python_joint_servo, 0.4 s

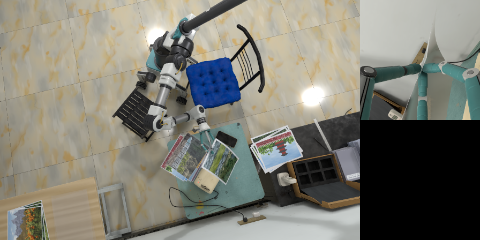R joints 81 91 -103 126 -32 -98 -48, 595 -605 232, 64 -77 0, 0 0 -100, 3, tips 0 -4 198, 6 8 200, -5 9 199. Torso joints 11. Base. Camera 467 -800 1866, -9 19 -98, 93 37 -1
arm.servo_j([1.419, 1.583, -1.803, 2.201, -0.563, -1.719, -0.831])
arm.gripper.move(0.003)
arm.move_thumb(0.000, -0.004, 0.198)
arm.move_index(0.006, 0.008, 0.200)
arm.move_middle(-0.005, 0.009, 0.199)
torso.move(0.011)
base.move(0.000, 0.000, 0.000)

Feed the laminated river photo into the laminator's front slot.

arm.servo_j([1.408, 1.584, -1.797, 2.221, -0.490, -1.819, -0.824])
arm.gripper.move(0.000)
arm.move_thumb(0.000, 0.006, 0.194)
arm.move_index(0.003, 0.002, 0.197)
arm.move_middle(-0.003, 0.002, 0.198)
